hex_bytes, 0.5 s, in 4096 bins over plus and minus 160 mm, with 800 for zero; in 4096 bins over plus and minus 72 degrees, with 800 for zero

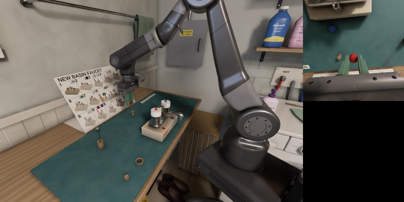R -115 312 654, 0 100 0, -50 0 -86, 21. Base. Camera 441, 0 42 91, 100 0 0

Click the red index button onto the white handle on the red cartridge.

D8B8A35F9800800800FFF800800800
